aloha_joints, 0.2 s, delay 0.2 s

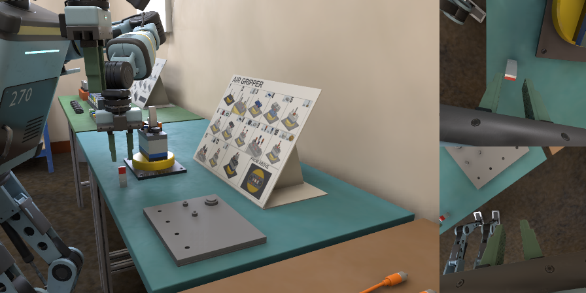R joints 147 65 -102 106 109 -103 32, 442 -365 306, 0 1 -100, 16 -99 -1, 23. L joints 125 -1 -110 102 -82 68 32, 370 -68 85, 0 0 -100, 92 39 0, 30. Torso joints 433. Base. Camera 696 -991 381, -7 96 -28, 100 7 -1
[2.183, -0.010, -1.919, 1.774, -1.439, 1.189, 0.552, 0.28, 2.562, 1.133, -1.786, 1.843, 1.894, -1.795, 0.563, 0.21, 0.433, 0.000, 0.000, 0.000]

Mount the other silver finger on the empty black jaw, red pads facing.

[2.105, -0.038, -1.986, 1.751, -1.525, 1.135, 0.566, 0.28, 2.563, 1.133, -1.786, 1.844, 1.894, -1.796, 0.563, 0.21, 0.433, 0.000, 0.000, 0.000]
